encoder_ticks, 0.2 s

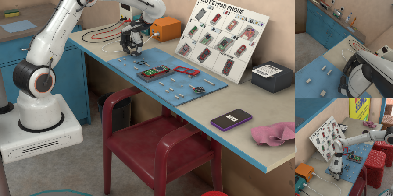R joints -20 37 79 17 82 -125, 582 337 9, -5 -2 -100, -28 96 -1, 4, tips 24 48 155, 26 85 157, 9 62 105, -14 57 94, -30 56 85. Torso joints 449. Base. Camera -131 -1332 791, 37 79 -49, 90 -44 -2
1817,2469,2952,2236,2976,626,4,24,48,155,26,85,157,9,62,105,-14,57,94,-30,56,85,449,0,0,2048

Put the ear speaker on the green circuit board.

1816,2470,2955,2239,2971,625,4,24,48,155,26,85,157,9,62,105,-14,57,94,-29,56,85,449,0,0,2048
